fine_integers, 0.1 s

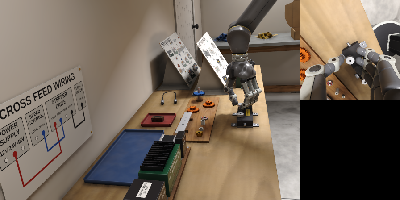R 506 -161 59, 0 0 -100, -98 18 0, 32, tips 0 -29 176, 30 26 178, 0 26 178, -30 26 178. Base. Camera -36 990 520, 64 -70 -32, -76 -64 -11
50595,-16096,5855,20117,-24081,19,3184,0,-2876,17610,3034,2581,17772,0,2638,17810,-3034,2600,17774,0,0,0

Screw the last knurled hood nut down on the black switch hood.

50557,-16154,5843,20051,-24141,17,2914,0,-2571,17614,3034,2395,17776,0,2382,17813,-3034,2415,17778,5,-3,1
